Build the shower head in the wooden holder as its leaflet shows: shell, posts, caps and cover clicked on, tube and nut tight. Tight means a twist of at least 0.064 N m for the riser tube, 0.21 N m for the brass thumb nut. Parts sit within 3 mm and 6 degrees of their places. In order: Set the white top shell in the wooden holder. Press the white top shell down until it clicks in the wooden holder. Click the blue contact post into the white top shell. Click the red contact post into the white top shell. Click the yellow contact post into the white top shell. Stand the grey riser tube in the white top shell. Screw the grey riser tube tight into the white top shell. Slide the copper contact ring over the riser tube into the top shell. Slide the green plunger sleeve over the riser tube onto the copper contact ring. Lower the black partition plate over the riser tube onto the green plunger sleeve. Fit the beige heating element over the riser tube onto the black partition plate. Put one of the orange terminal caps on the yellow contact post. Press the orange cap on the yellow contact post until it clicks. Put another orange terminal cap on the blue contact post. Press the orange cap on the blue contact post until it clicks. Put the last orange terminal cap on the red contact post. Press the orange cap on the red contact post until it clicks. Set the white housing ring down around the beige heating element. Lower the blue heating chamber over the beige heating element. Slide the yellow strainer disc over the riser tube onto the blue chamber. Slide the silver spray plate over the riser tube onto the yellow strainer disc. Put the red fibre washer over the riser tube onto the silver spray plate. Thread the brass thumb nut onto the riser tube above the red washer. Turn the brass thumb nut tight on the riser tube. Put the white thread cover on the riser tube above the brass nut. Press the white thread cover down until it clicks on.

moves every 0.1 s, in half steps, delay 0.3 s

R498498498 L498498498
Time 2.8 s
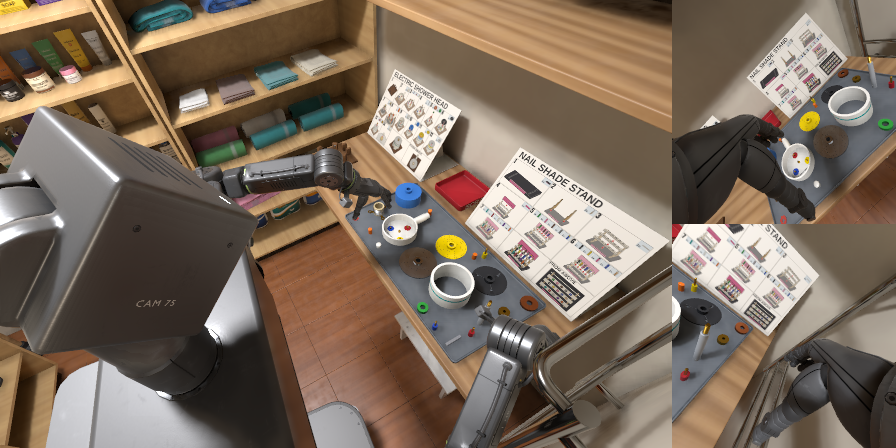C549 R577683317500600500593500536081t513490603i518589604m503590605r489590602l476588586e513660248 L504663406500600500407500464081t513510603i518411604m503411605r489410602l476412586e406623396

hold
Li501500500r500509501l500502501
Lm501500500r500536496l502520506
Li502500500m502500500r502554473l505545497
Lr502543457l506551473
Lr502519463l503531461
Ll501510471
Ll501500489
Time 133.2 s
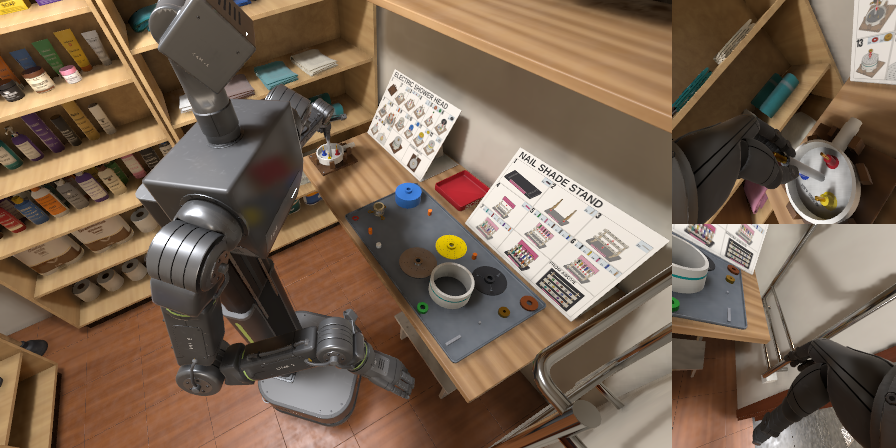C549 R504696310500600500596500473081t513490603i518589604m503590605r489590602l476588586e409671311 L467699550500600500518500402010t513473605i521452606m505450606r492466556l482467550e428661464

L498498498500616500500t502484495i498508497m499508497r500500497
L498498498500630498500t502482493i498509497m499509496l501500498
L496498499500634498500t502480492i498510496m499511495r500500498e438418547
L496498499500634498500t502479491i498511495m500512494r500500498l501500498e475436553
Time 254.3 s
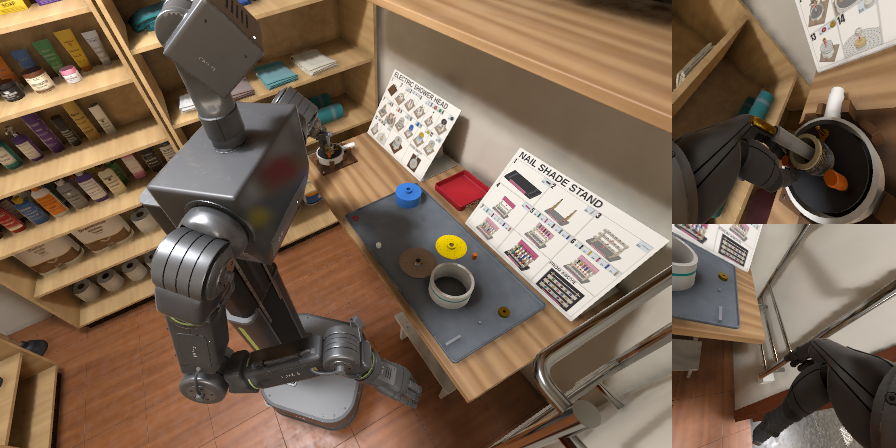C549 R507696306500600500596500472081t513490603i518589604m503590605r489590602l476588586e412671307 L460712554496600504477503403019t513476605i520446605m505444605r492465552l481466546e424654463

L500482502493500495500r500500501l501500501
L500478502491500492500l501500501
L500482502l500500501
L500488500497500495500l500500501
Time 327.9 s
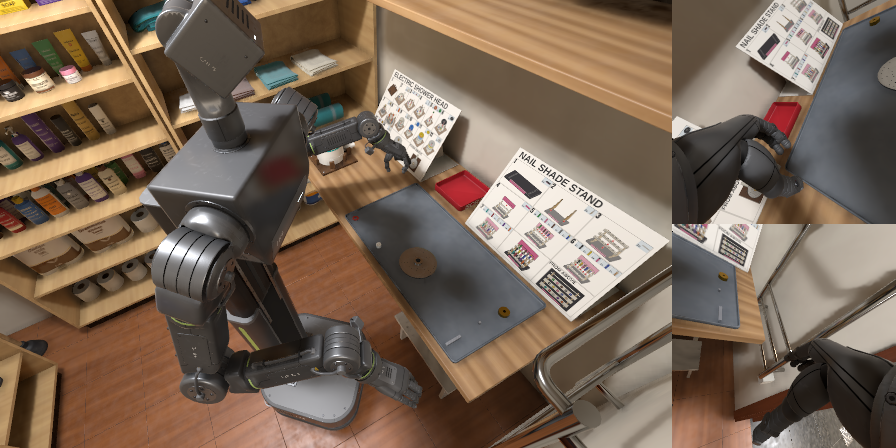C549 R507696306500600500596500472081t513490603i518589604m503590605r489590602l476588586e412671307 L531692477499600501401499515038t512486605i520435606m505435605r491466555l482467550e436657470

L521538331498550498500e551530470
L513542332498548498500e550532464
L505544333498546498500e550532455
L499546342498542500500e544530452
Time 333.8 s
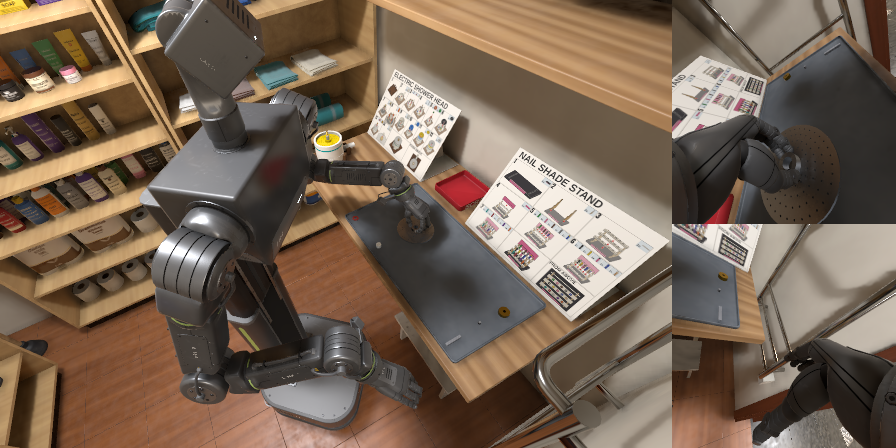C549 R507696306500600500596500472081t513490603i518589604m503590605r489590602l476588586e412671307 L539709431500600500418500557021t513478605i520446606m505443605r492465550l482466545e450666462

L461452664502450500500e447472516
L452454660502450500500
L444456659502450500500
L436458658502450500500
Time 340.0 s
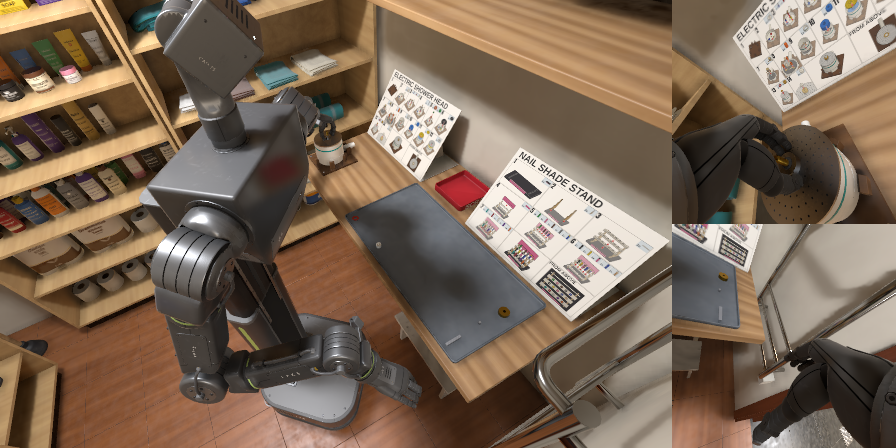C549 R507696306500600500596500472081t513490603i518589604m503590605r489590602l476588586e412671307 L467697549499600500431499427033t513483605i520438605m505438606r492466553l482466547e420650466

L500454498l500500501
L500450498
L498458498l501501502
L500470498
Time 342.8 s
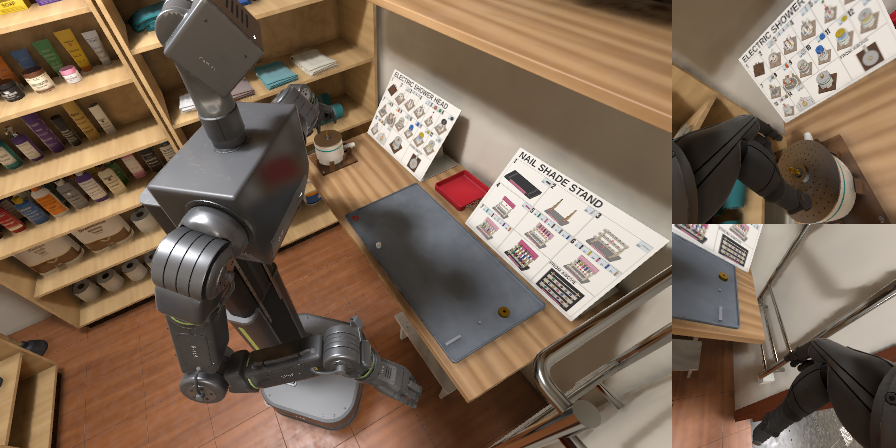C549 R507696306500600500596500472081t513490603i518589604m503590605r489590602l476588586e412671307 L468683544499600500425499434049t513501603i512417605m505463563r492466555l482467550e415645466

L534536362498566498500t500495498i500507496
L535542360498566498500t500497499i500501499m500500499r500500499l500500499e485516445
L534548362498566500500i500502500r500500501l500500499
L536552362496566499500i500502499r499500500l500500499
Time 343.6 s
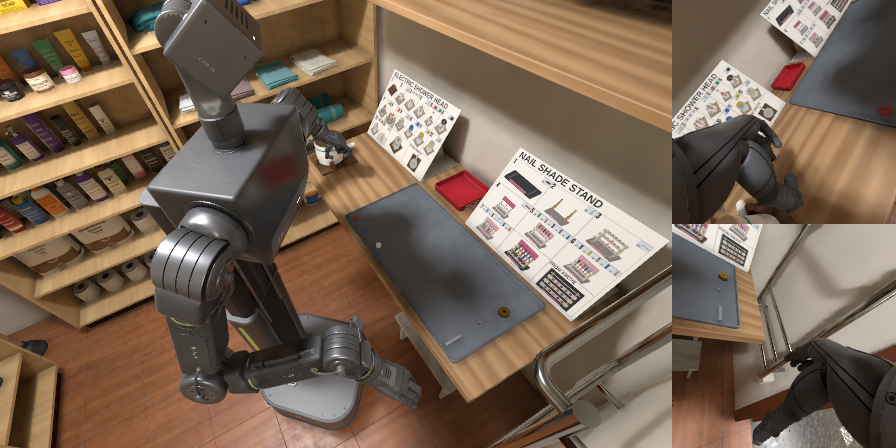C549 R507696306500600500596500472081t513490603i518589604m503590605r489590602l476588586e412671307 L479694501499600502400499499024t513485590i513436591m505463562r491466555l482467549e407649449

L534574364498562500500i500502500e504502511
L530576377496558499500t501500500i500499500r500500501e515512510
L525572397498550500500i500499500
L518564426498536500500i500499500
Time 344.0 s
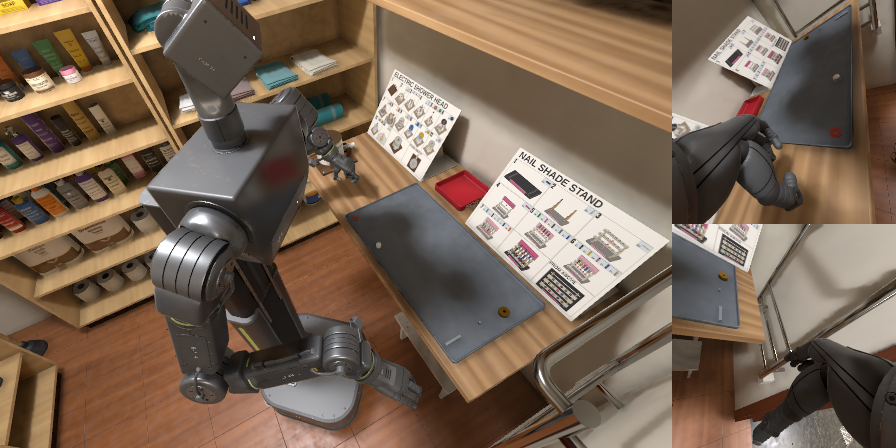C549 R507696306500600500596500472081t513490603i518589604m503590605r489590602l476588586e412671307 L486706475500600501408499540021t513484590i514438592m505463562r492466555l482467550e405648447

L512552451498522500500
L504532474498512500500
hold
hold
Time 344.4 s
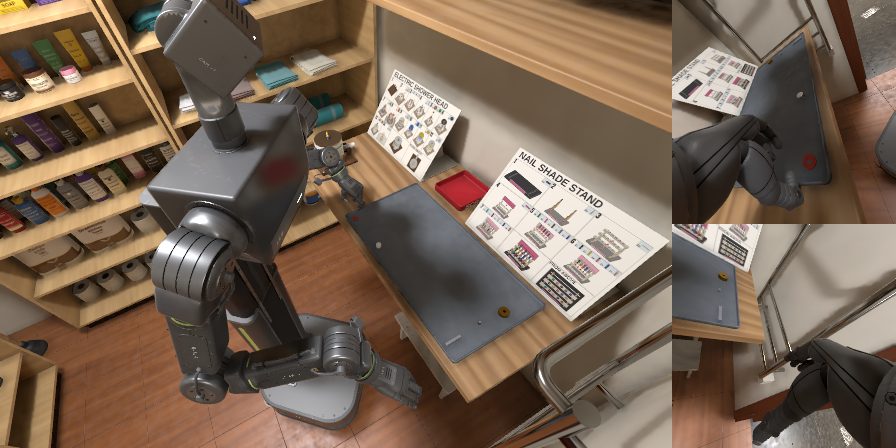C549 R507696306500600500596500472081t513490603i518589604m503590605r489590602l476588586e412671307 L489716462500600501419500559021t514484590i514437591m505463562r492466556l482467550e408650448

hold
hold
hold
hold
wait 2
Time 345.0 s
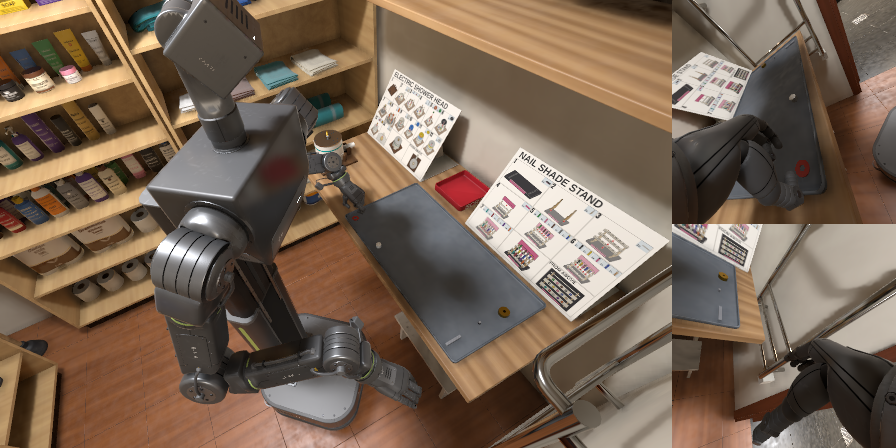C549 R507696306500600500596500472081t513490603i518589604m503590605r489590602l476588586e412671307 L490719460500600500422500562021t514484590i514437591m505463562r492466556l482467550e410652448

L500502500
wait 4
Lt511494503i500493503m500500504r500500501
Lt531479501i501472506m499491527r500500514l500501505
Lt541462491i503459501m498455543r497477541l497493525
Lt531450478i507457490m498418524r494434538l489464537
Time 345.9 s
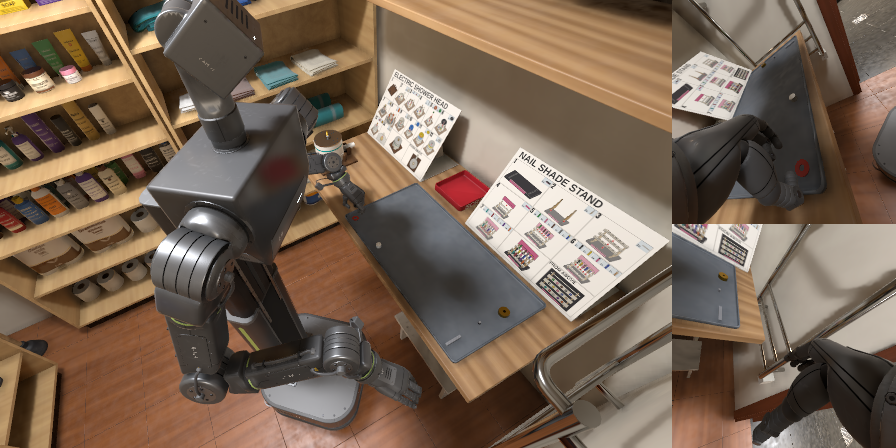C549 R507696306500600500596500472081t513490603i518589604m503590605r489590602l476588586e412671307 L490720460500600500422500562021t514484590i514437591m505463562r492466556l482467550e410652448

Lt506448471i507470484m500419494r494418512l484438521
Lt492463476i506487491r497436486l485441498
Lt492483488i503495496m501490493r500478489l495468488
Lt494498500i498507507m500506505r500496497l500487490
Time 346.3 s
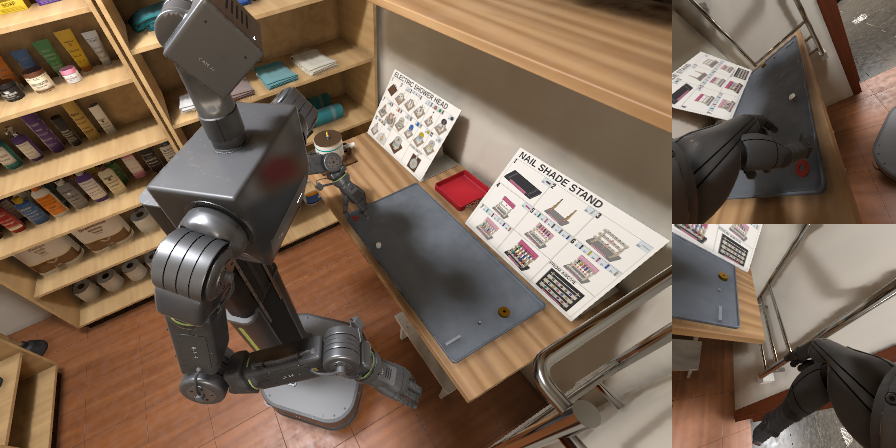C549 R507696306500600500596500472081t513490603i518589604m503590605r489590602l476588586e412671307 L490720460500600500422500562029t557449585i516396594m503421607r489444597l479460577e410652448

Lt496511509i492532521m499540517r501521512l501501501
Lt490523512i493559523m500574499r503557509l505532511
Lt481533508i496562513m501573472r505577480l512562497
Lt472537497i500547501m502545461r505557458l513558472
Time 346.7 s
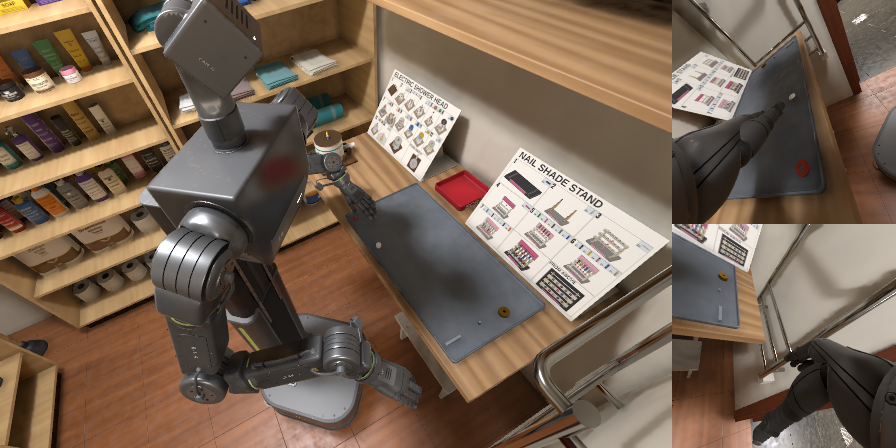C549 R507696306500600500596500472081t513490603i518589604m503590605r489590602l476588586e412671307 L490720460500600500422500562019t551415563i520386588m504381594r486385589l466401575e410652448

Lt479525494i501523497r503524463l504532466
Lt487515495i500509498l504507479
Lt494506498i500503499m500501494r500501494l503500492
L500502502t498502499i500503499r500500496l501500496
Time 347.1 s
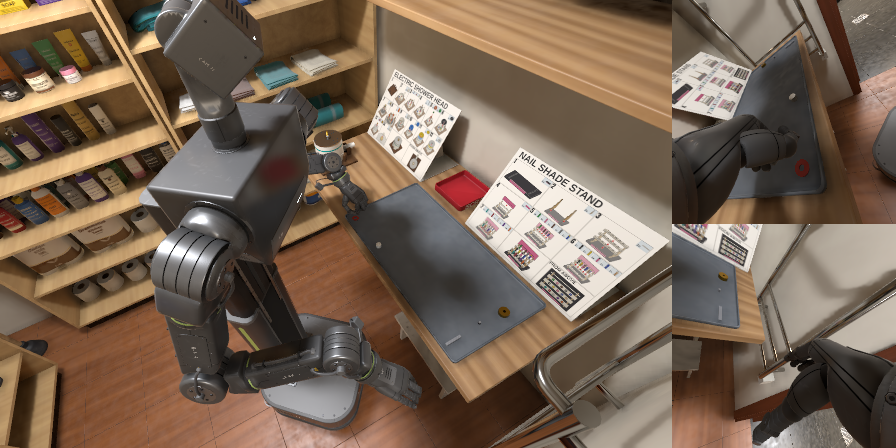C549 R507696306500600500596500472081t513490603i518589604m503590605r489590602l476588586e412671307 L490720460500600500422500562000t527452571i514454606m505462571r491465567l477466565e410652448

L497512504t498502500i500502499
L497522506t499501500
L497528504
L498526502
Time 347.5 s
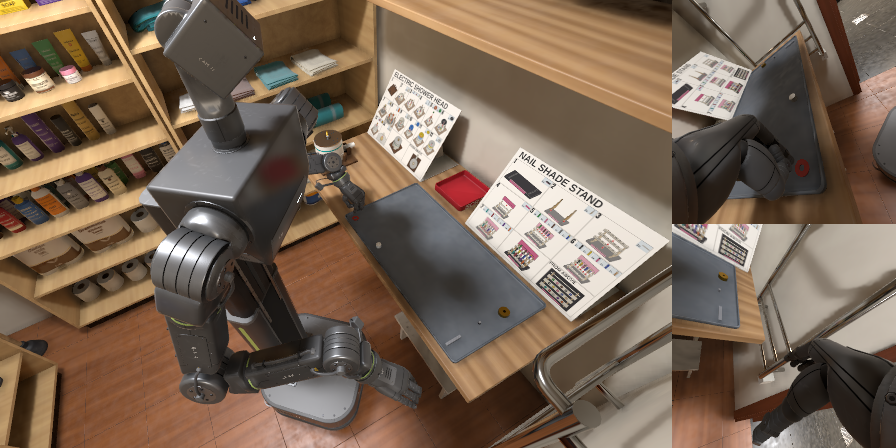C549 R507696306500600500596500472081t513490603i518589604m503590605r489590602l476588586e412671307 L490720460500600500422500562000t519462568i515459605m505463563r492467556l481468551e410652448

L500522500
L504518499
L514512498
L525506496e516506515
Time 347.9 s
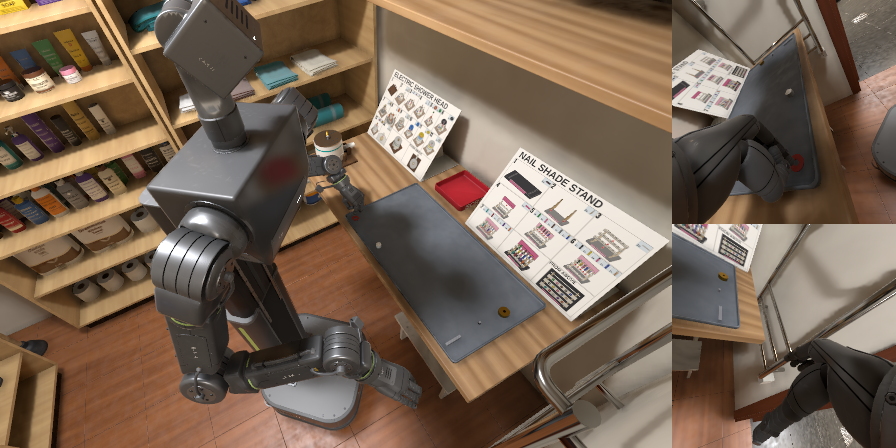C549 R507696306500600500596500472081t513490603i518589604m503590605r489590602l476588586e412671307 L489724460500600500422500562000t518463568i514460604m505463562r492466555l481468550e411653448

L531502495e517504523
L533498493e516500529
L527488494e508492536
L519474497e500480540
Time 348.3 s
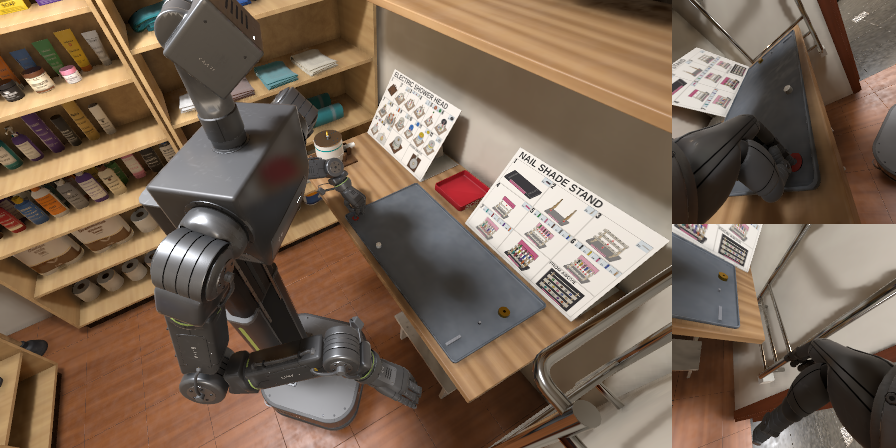C549 R507696306500600500596500472081t513490603i518589604m503590605r489590602l476588586e412671307 L492726460500600500422500562000t518463568i514460604m505463562r492466555l481468550e414654450

L511456498e490474535
L504442499
L502440498
L500446498
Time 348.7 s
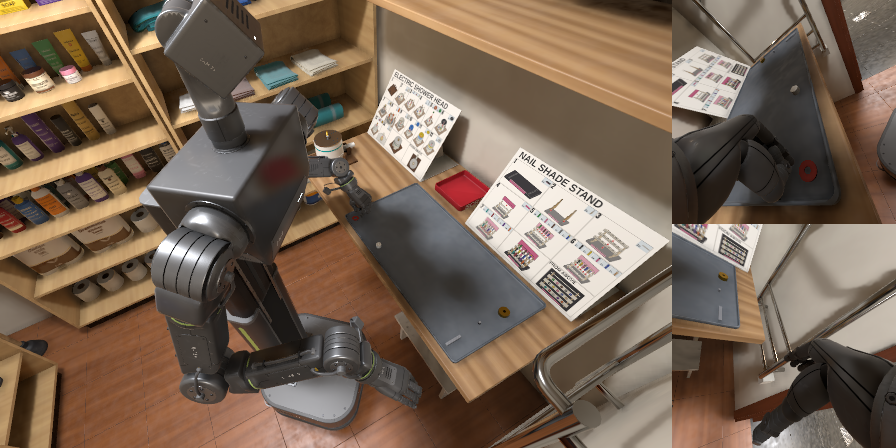C549 R507696306500600500596500472081t513490603i518589604m503590605r489590602l476588586e412671307 L496725459500600500422500562000t518463568i514460604m505463562r492466555l481468550e415653454

L500464498
hold
L500494500
hold
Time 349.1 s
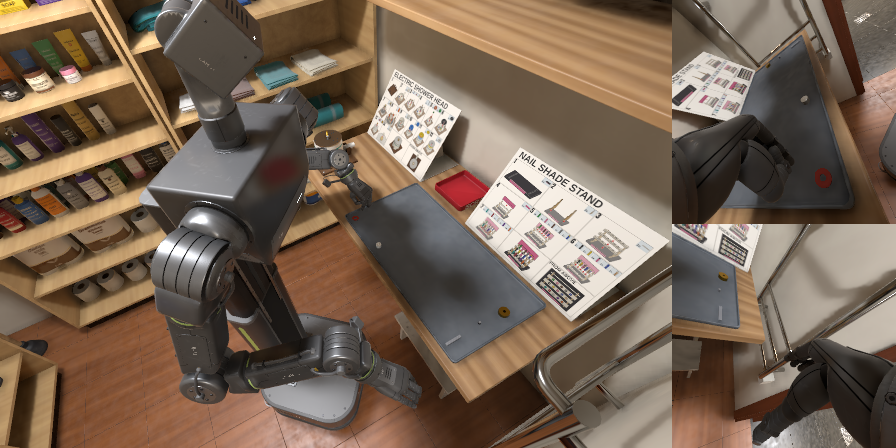C549 R507696306500600500596500472081t513490603i518589604m503590605r489590602l476588586e412671307 L497714459500600500422500562000t518463568i514460604m505463562r492466555l481468550e412648458

hold
hold
hold
Lt500500501i500498501
Lt499502514i498486503
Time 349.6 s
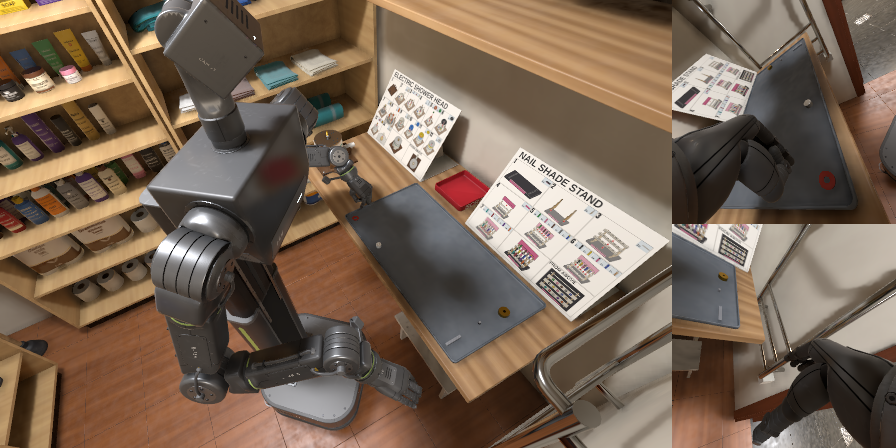C549 R507696306500600500596500472081t513490603i518589604m503590605r489590602l476588586e412671307 L497713459500600500422500562000t518463568i514460604m505463562r492466555l481468550e412648458

Lt497516532i498473504l501500500
Lt496536534i499459499
Lt496544520
Lt498533505
Lt499514499i500489497
Lt500505499i500491497
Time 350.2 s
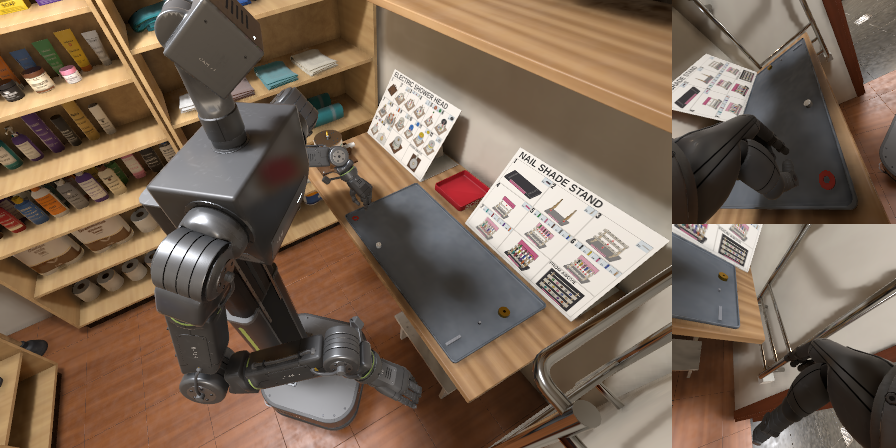C549 R507696306500600500596500472081t513490603i518589604m503590605r489590602l476588586e412671307 L497713459500600500422500562016t515477599i512433608m505463562r492466555l482468550e412648458

Lt500503499i500493498
hold
hold
hold
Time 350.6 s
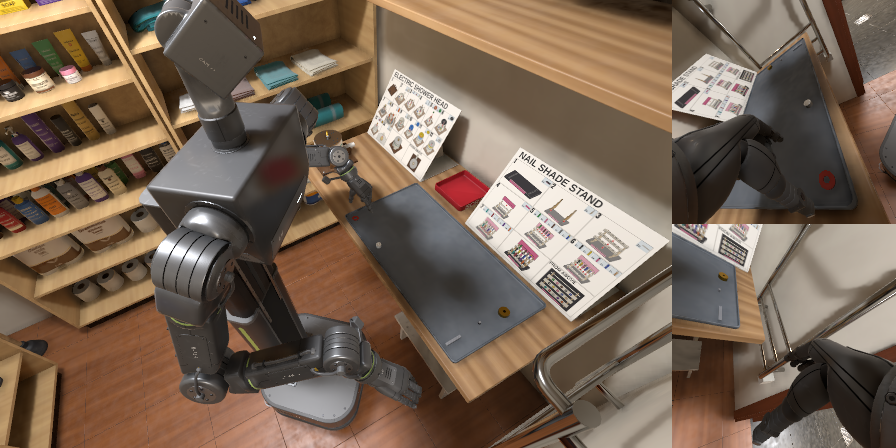C549 R507696306500600500596500472081t513490603i518589604m503590605r489590602l476588586e412671307 L497713459500600500422500562056t513508604i513415605m505463562r492467555l482468550e412648458

hold
L498484500500498500500
L496472499500494500500t500492502i500503501
L492466501500480500500t500489499i500508501
L486472502500466500500t500486493i500511496
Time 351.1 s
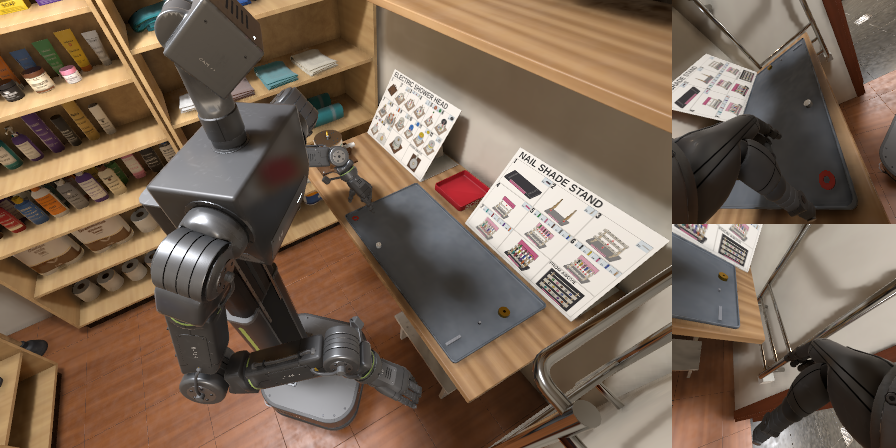C549 R507696306500600500596500472081t513490603i518589604m503590605r489590602l476588586e412671307 L497713459500600500422500562061t513511603i513411604m505463562r492467555l482468550e411648458

L484494501500456500500t500488488i500512491
L481518503500452500500t500490488i500511487
L481542503500454500500t500489493i500510491e484512435
L485556504500460500500t501490497i501510496e490508452
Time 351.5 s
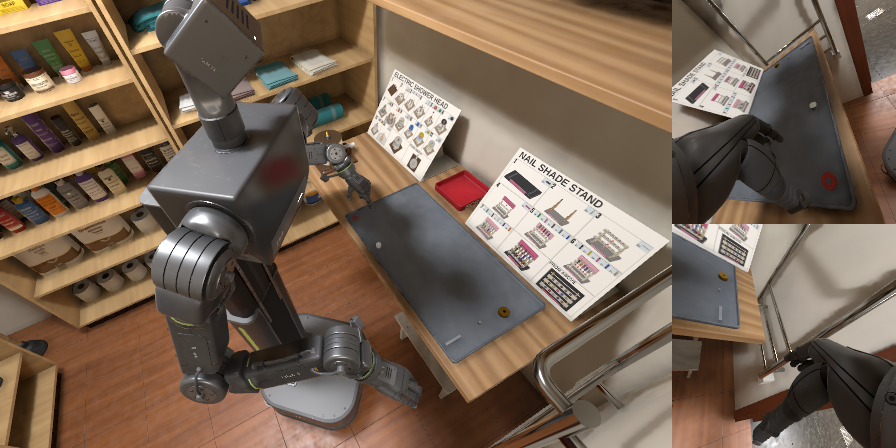C549 R507696306500600500596500472081t513490603i518589604m503590605r489590602l476588586e412671307 L495708460500600500414500552042t513497600i513422603m505463562r492467555l482468550e407646453

L489554502502472500500t500499500i500499500e496504477
L494544499502484500500t500497499i500504499m500500498r500500498l501499498e499502494
L496528499i500504499m501500500r499500500l501500500e500500502
L498514500500496500500m500500501r500500501
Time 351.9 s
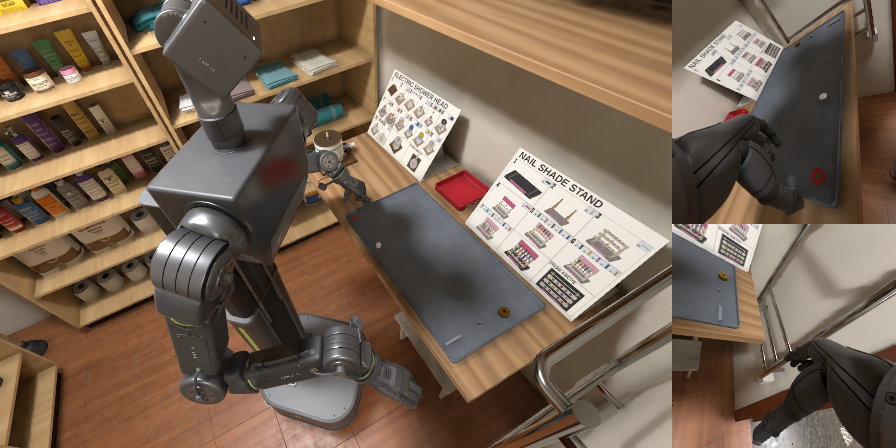C549 R507696306500600500596500472081t513490603i518589604m503590605r489590602l476588586e412670307 L492715460500600500404500528023t513485591i513436592m505463562r492467555l482468550e405648445

Ll500500501
Li500502499m499500500r500499500
Lt500501500i500501500
Li500502500
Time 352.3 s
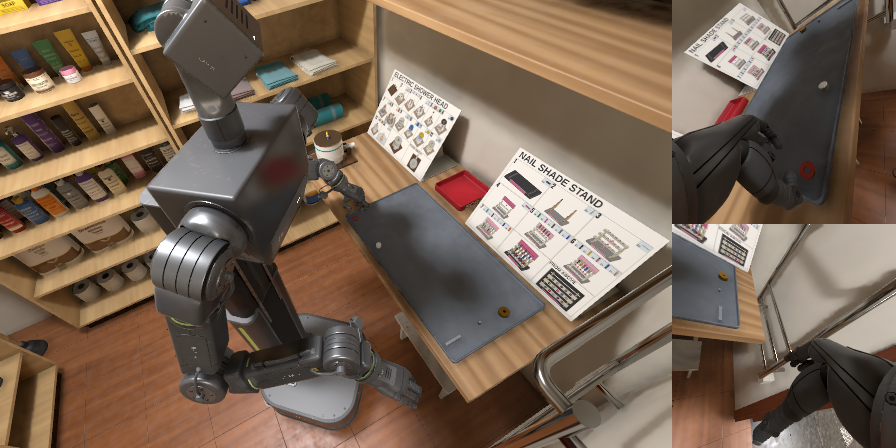C549 R507696306500600500596500472081t513490603i518589604m503590605r489590602l476588586e412671307 L492720460500600500403500523020t513483590i514438591m506463562r491467555l482467550e405648445

Lt501499500i500499500m501500500
Li500499500
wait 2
Lt503499501i500497502m500500501
Lt522487503i500484506m499501513r500501506l500500501
Lt537471497i501461503m498476538r499495527l499500513
Lt538455484i504453494m498432537r495461545l494482534
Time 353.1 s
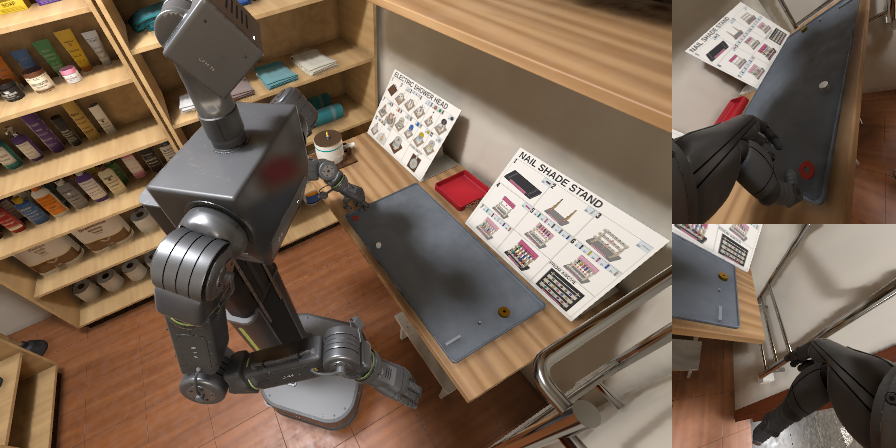C549 R507696306500600500596500472081t513490603i518589604m503590605r489590602l476588586e412671307 L492720460500600500403500523018t514482590i514439591m506463562r492466555l482467550e405648445

Lt519449473i507460485m499415511r494423528l485446530
Lt496456473i507479487m500436488r495423501l484433508
Li505491492l489452491
Lt489490494i501500501m500494495r500485489l498482490
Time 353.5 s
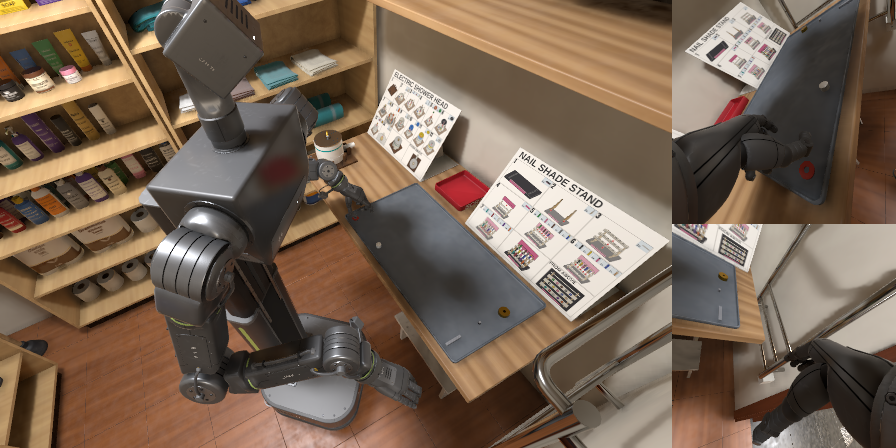C549 R507696306500600500596500472081t513490603i518589604m503590605r489590602l476588586e412671307 L492720460500600500403500523031t560439579i517389590m503403605r488429602l477449585e405648445

Lt497505505i495519516m500518511r500504503l500498498
Lt496518510i492546525m500557512r502537514l502517509
Lt489529511i494568518m501580484r505573498l509551505
Lt478536503i498555507m502563462r506571466l514562482
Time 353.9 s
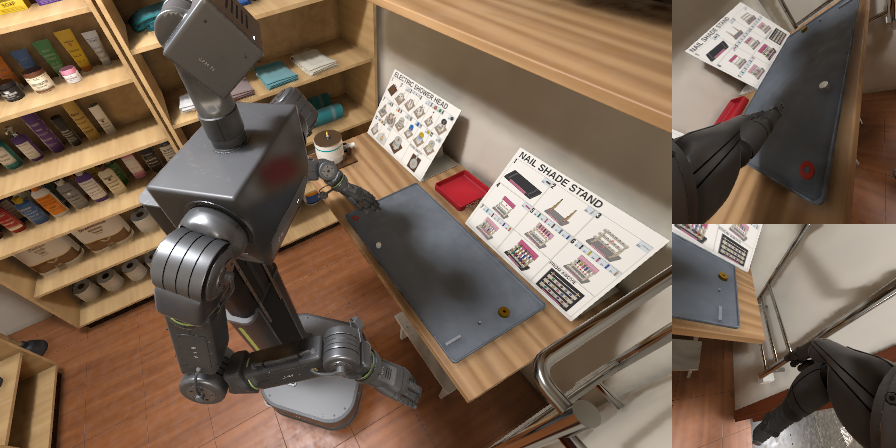C549 R507696306500600500596500472081t513490603i518589604m503590605r489590602l476588586e412671307 L492720460500600500403500523022t548413563i521382584m503377591r485384587l466401577e405648445

Lt477531496m502529462r503542455l511544464
Lt483521495i501511498m501506482l507515470
Lt491511496i500504499m500501494l503502489
Lt496504499l501500496
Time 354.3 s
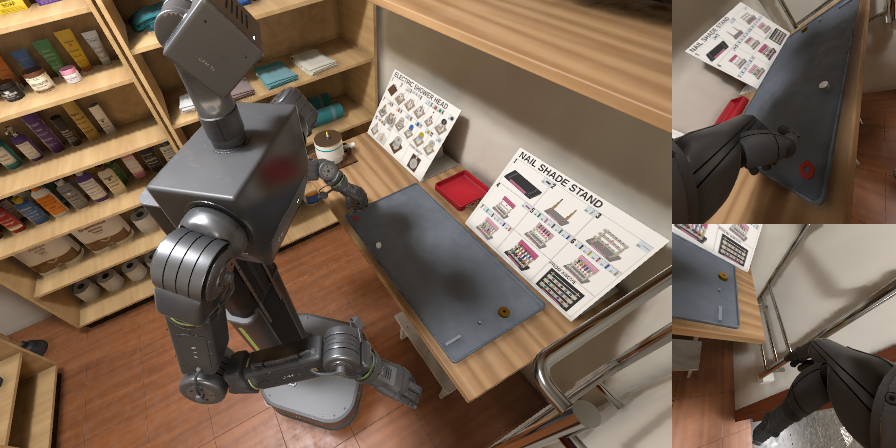C549 R507696306500600500596500472081t513490603i518589604m503590605r489590602l476588586e412671307 L492720460500600500403500523000t528451572i514452607m505463569r491466566l479466564e405648445

L494506499t497502499i500505499
L486516498m500500499e493492505
L482522497t499501499e494488513
L484524497e495486519
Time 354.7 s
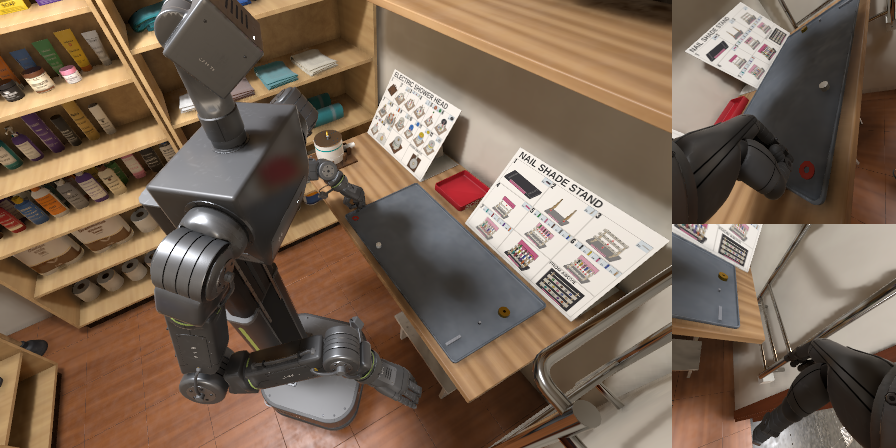C549 R507696306500600500596500472081t513490603i518589604m503590605r489590602l476588586e412671307 L491720460500600500403500523000t519462568i514457606m505464563r491467556l481468551e405648445

L490522500e499490518
L494522499
L502518498
L511514498
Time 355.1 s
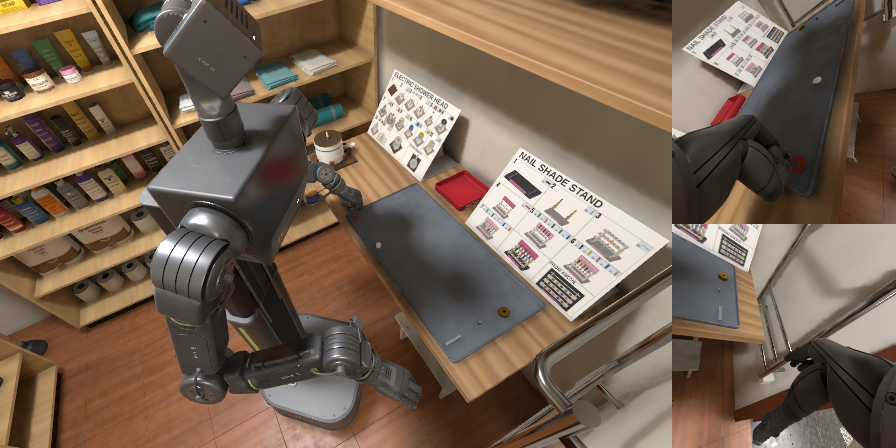C549 R507696306500600500596500472081t513490603i518589604m503590605r489590602l476588586e412671307 L489724460500600500403500523000t518463568i515461604m505463562r491467556l482468550e404646447

L519508497
L525502496
L529500495
L531500495
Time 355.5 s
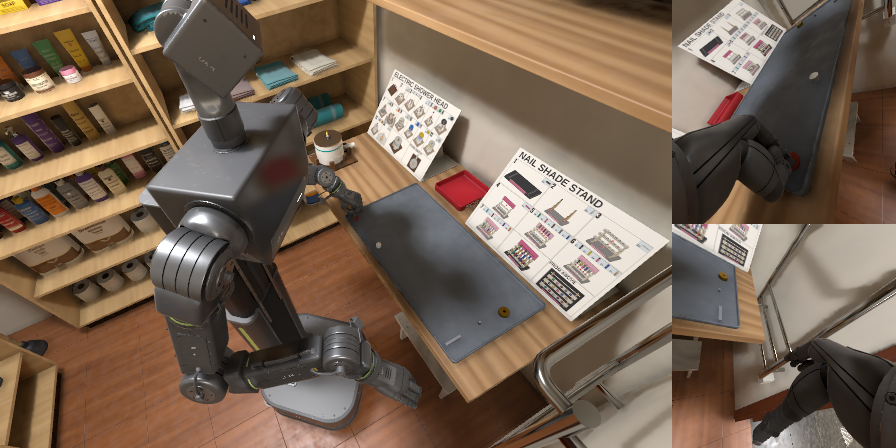C549 R507696306500600500596500472081t513490603i518589604m503590605r489590602l476588586e412670307 L490726460500600500403500523000t518463567i515461604m505463562r491467556l482468550e406648448

L527490494
L519474495
L509458497
L502446498
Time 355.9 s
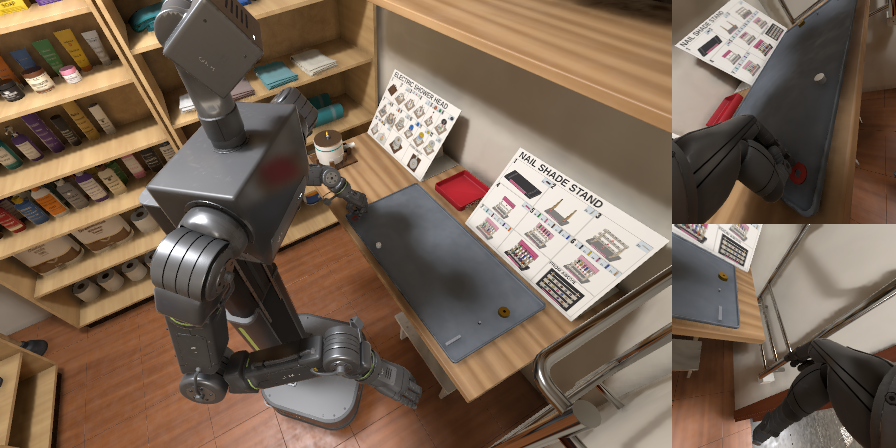C549 R507696306500600500596500472081t513490603i518589604m503590605r489590602l476588586e412670307 L495726459500600500403500523000t518463567i515461604m505463562r491467556l482468550e409651448

L500444500
L500446500
L500460500
hold
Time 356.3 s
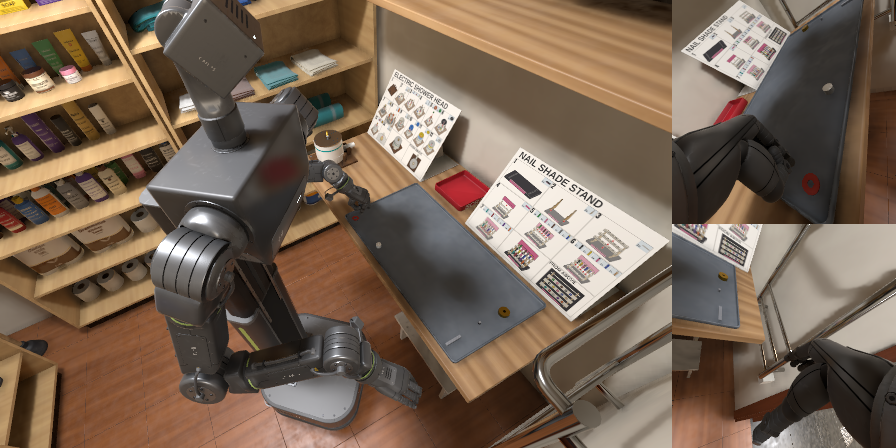C549 R507696306500600500596500472081t513490603i518589604m503590605r489590602l476588586e412670307 L496718459500600500403500523000t518463567i515461604m505463562r491467556l482468550e407649448

hold
hold
hold
hold
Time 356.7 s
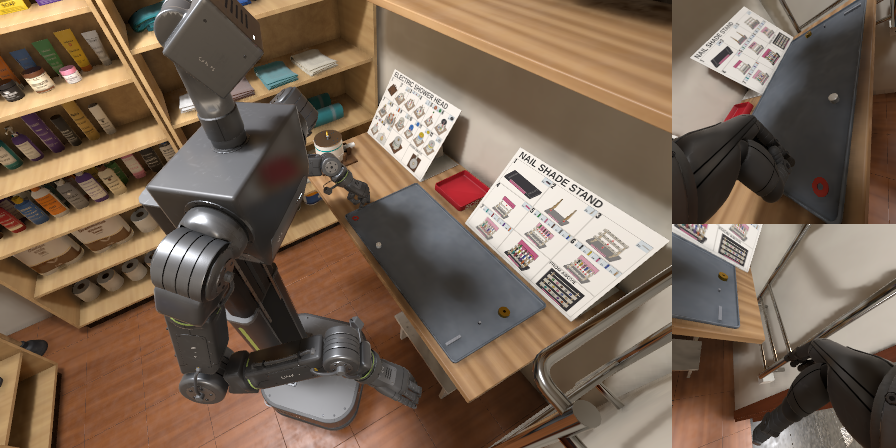C549 R507696306500600500596500472081t513490603i518589604m503590605r489590602l476588586e412670307 L496713459500600500403500523000t518463567i515461604m505463562r491467556l482468550e406647448

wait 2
Lt500500502i500496501
Lt499501515i498484504
Lt497516532i497467503
Lt496536534i498459500
Lt496544520i500464496
Lt498533505l501500500
Lt499514499
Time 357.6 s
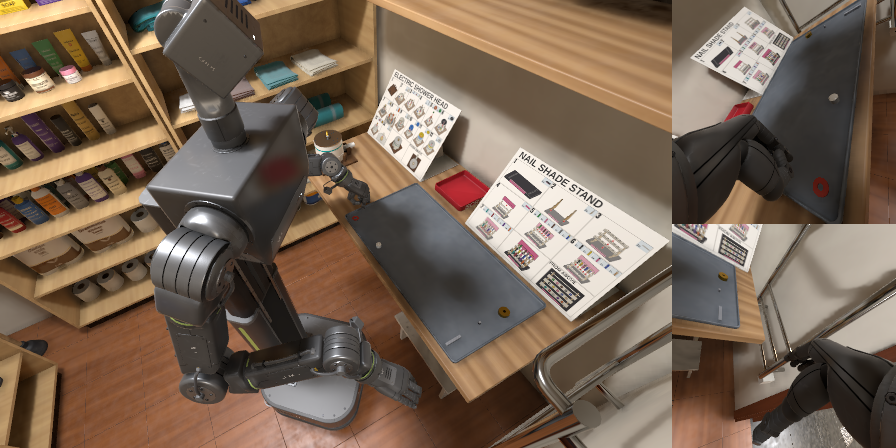C549 R507696306500600500596500472081t513490603i518589604m503590605r489590602l476588586e412670307 L496713459500600500403500523005t516470592i513440608m505463562r491467556l482468550e406647449

Lt500506499
hold
hold
hold
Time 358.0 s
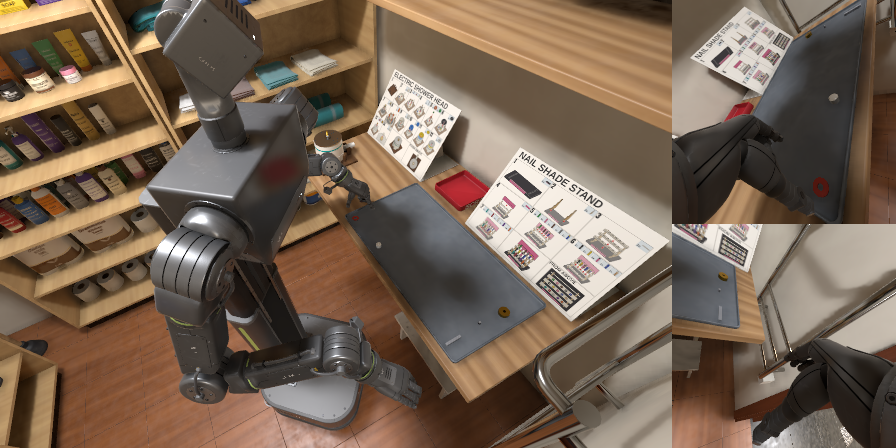C549 R507696306500600500596500472081t513490603i518589604m503590605r489590602l476588586e412670307 L496713459500600500403500523057t513509604i513415605m505463562r491467556l482467550e406647449

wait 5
L500496500t500498501i499500500
L496486501t500491500i500505499
L487482504t500487496i500511491
L479504507t500489494i500511489e488488496
L474534508i500510487e493496495
L479550507i501510493e501504496
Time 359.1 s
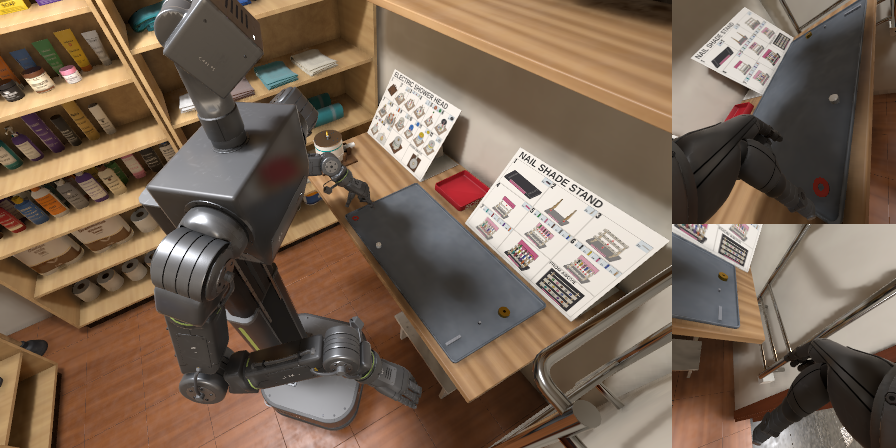C549 R507696306500600500596500472081t513490603i518589604m503590605r489590602l476588586e412670307 L496712459500600500403500523053t513506604i513419605m505463562r491467556l482467550e405646449

L487546504i501510497e504506499
L493530503t499504490i500504500e504506499
Lt499499488i500503500
Lt500492491
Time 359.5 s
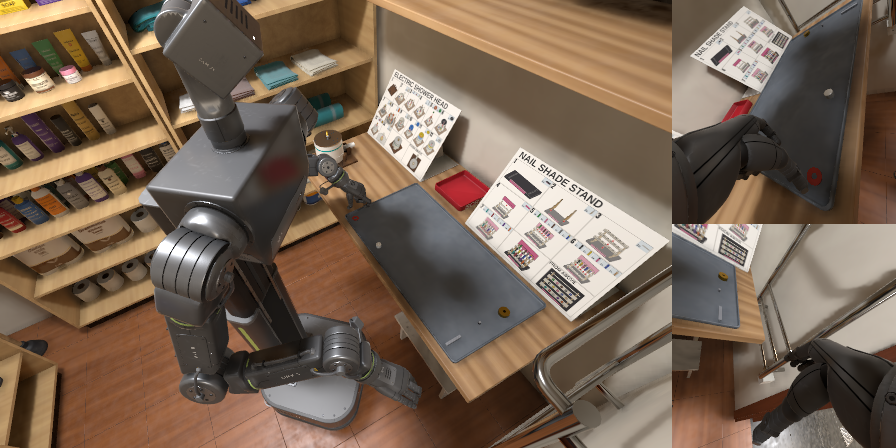C549 R507696306500600500596500472081t513490603i518589604m503590605r489590602l476588586e412671307 L492717460500600500403500523030t513492607i513434591m505463562r491467556l482467550e404646448

Lt500489495
Lt500493499i500501500
Lt499500500i501504499m500500499r500499499l500500499
Lt500503499i500501500m501500500
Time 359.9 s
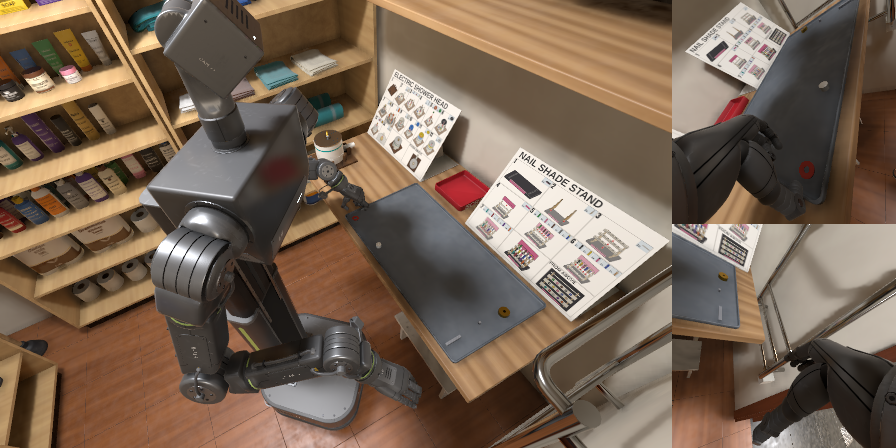C549 R507696306500600500596500472081t513490603i518589604m503590605r489590602l476588586e412671307 L491720460500600500403500523026t513489592i514439592m505463562r491467556l482467550e405646448

Lt501497499i500499500m500500501
Lt501496499m500500501
Lr500500501l500500501
Lt500500499i500501500m500500499
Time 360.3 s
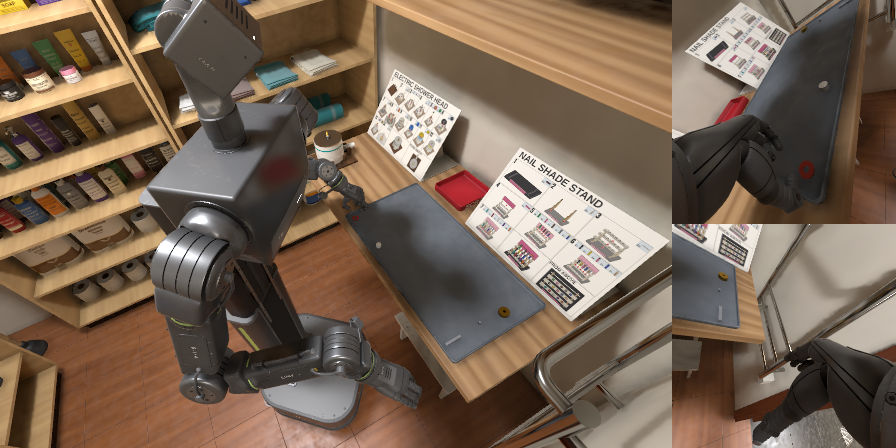C549 R507696306500600500596500472081t513490603i518589604m503590605r489590602l476588586e412671307 L491720460500600500403500523022t513486591i514441591m505463562r491466555l482467550e405646448

Lt500499500i500500501
Lt503498501i500497502m500500501
Lt521487503i499483506m499501513r500501503l501500501
Lt537471497i501466505m498476538r499493529l500500512
Lt538456485i506452493m498432537r495457545l494480534
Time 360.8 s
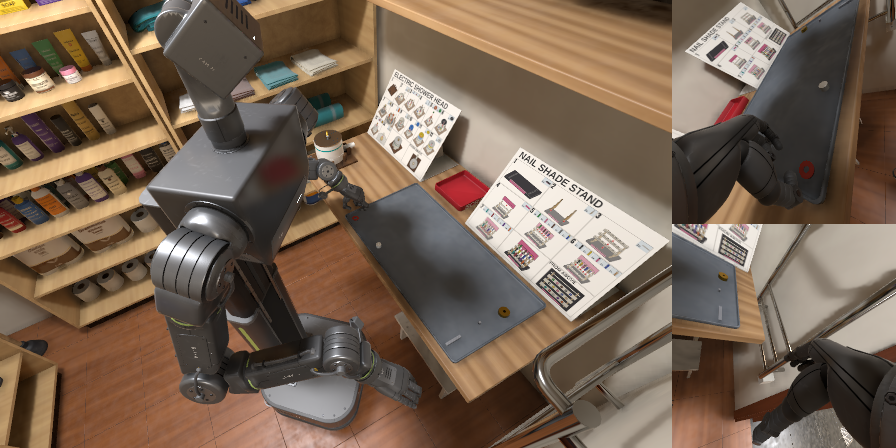C549 R507696306500600500596500472081t513490603i518589604m503590605r489590602l476588586e412671307 L491720460500600500403500523019t514482590i514439592m505463562r491466556l482467550e405646448

Lt520449473i506461486m499415511r494420525l486445530
Lt499457473i507479488m500436488r495425500l483435509
Lt492474481i504492493l489450487
Lt496491493i502500501m500494495r501490494l497479487
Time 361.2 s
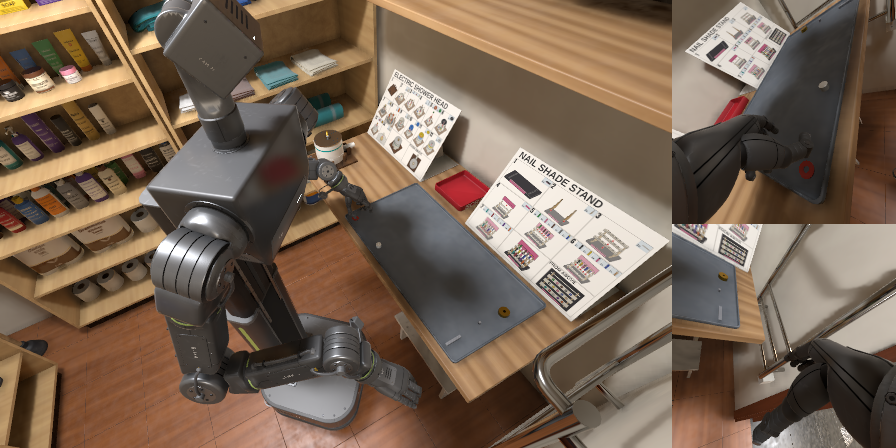C549 R507696306500600500596500472081t513490603i518589604m503590605r489590602l476588586e412671307 L491720460500600500403500523028t556449585i517395594m503421607r489444597l480460577e405646448

Lt498504503i496518514m500517510r501505503l500495496
Lt493518511i492546523m500557512r502537513l502517511
Lt483529511i493566517m501580484r504571496l509552509
Lt473536502i498559505m502563462r505570466l514564485
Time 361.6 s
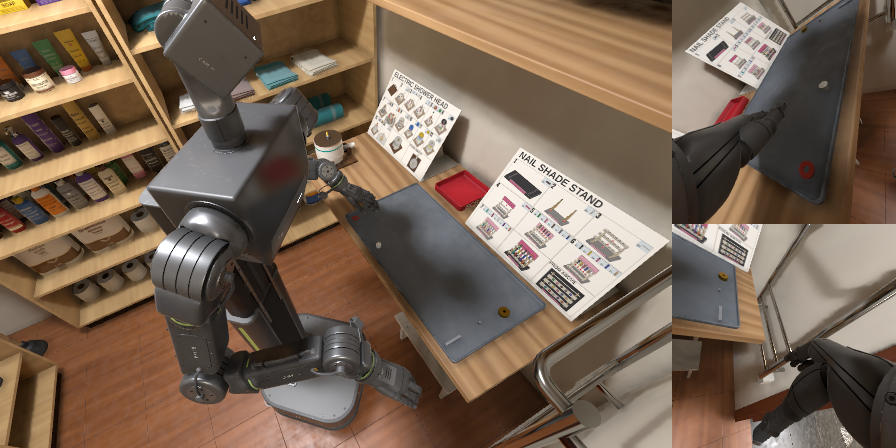C549 R507696306500600500596500472081t513490603i518589604m503590605r489590602l476588586e412671307 L491720460500600500403500523023t553416562i521383586m503377591r486385589l466399574e405646448

Lt476530495i501534498m501529465r504541456l512547467
Lt484520496m501506485r502511470
Lt492510499i500504499m500502494
Lt497502498m500500495r500500497l501501495
